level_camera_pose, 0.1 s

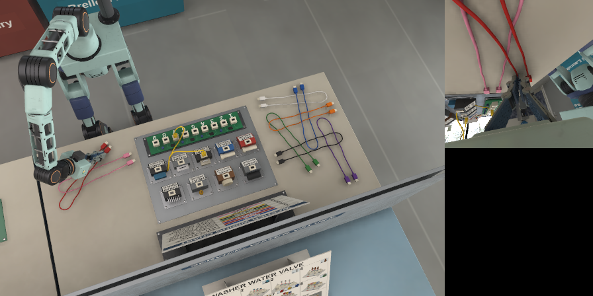R -441 1523 563, 38 76 53, -81 0 58, 2. Base. Camera 1550, 3 93 37, 100 -3 0
R390881391538576553419500558002 B500500500

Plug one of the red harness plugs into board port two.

R391881388538576553419500558000
